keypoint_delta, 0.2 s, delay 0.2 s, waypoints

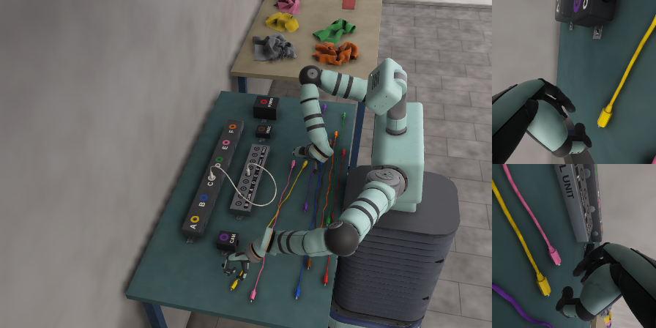R 169 1366 1454, 23 82 52, -89 -3 45, 11, tips 15 23 91, 14 56 92, 5 36 62. L -115 1365 883, -27 83 -49, 89 3 -45, 12, tips 14 -23 90, 14 -56 92, 5 -37 62. Base. Camera 2275, -4 69 72, 100 5 0

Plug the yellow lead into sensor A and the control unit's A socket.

R506515499497500503505500499t500500499i500500500m500500500 L501518502496500500504500496t501500500i500500500m500500500 B500500500
